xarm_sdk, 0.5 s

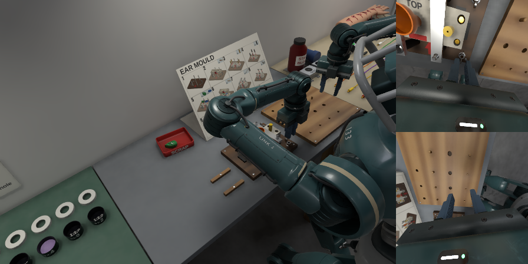R 338 -224 136, 0 0 -100, -95 -30 0, 38. L 332 -14 61, -1 -1 -100, 0 -100 1, 14. Base. Camera -76 621 751, 63 -39 -67, -60 -79 -10
right.set_servo_cartesian([337.9, -224.1, 136.1, 179.8, -0.1, -72.7])
right.set_gripper_position(294)
left.set_servo_cartesian([331.7, -13.7, 61.0, 179.2, 0.6, -0.2])
left.set_gripper_position(107)
base.move(0.0, 0.0, 0.0)

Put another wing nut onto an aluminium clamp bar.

right.set_servo_cartesian([337.8, -224.1, 136.1, 179.8, 0.0, -72.7])
left.set_servo_cartesian([330.9, -14.7, 41.4, 179.1, 0.6, -0.3])
base.move(0.1, 0.0, 0.0)
